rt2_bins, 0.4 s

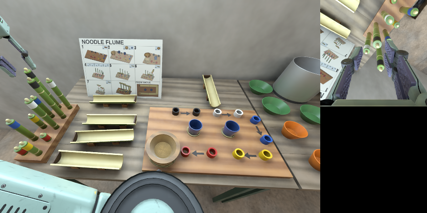R 659 374 301, 10 4 -99, -41 91 -1, 42. Base. Head -8 48. Camera 234 -11 519, 66 -9 -74, -14 -99 0

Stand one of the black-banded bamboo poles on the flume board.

0 131 136 123 128 126 144 165 128 128 128 128 128
